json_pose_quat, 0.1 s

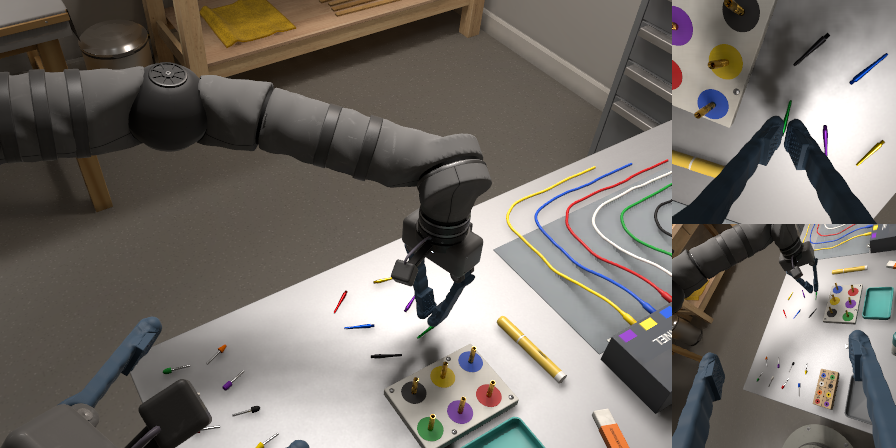R 419 -85 375, 44 69 -57, 66 -69 -31, 124. L 709 191 45, 0 -6 -100, -53 85 -5, 3. Camera 453 -341 798, 15 69 -71, 98 -21 0
{"right": {"position": [0.419, -0.085, 0.375], "rotation": [0.295, -0.847, -0.264, -0.355], "gripper": 0.124}, "left": {"position": [0.709, 0.191, 0.045], "rotation": [0.006, 0.273, -0.962, 0.029], "gripper": 0.003}}

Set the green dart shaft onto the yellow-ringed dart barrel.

{"left": {"position": [0.710, 0.192, 0.027], "rotation": [0.009, 0.244, -0.970, 0.003], "gripper": 0.009}}
